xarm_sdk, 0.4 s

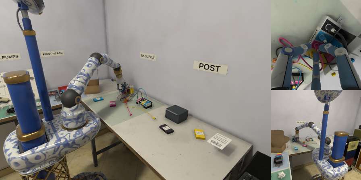R 626 309 60, 26 1 -96, 96 -1 26, 20, tips 0 -21 146, 14 10 146, -14 9 146. Base. Camera -145 -893 602, 57 74 -36, 79 -61 0
arm.set_servo_cartesian([625.5, 308.5, 59.7, 164.8, -0.4, 89.7])
arm.set_gripper_position(121)
arm.move_thumb(0.0, -21.4, 146.5)
arm.move_index(13.6, 9.6, 145.9)
arm.move_middle(-13.7, 8.9, 146.3)
base.move(0.0, 0.0, 0.0)

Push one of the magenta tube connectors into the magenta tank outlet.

arm.set_servo_cartesian([602.5, 305.4, 75.3, 165.3, 0.1, 90.2])
arm.set_gripper_position(132)
arm.move_index(15.0, 8.9, 146.7)
arm.move_middle(-14.9, 8.9, 146.7)
base.move(0.0, 0.2, 0.0)
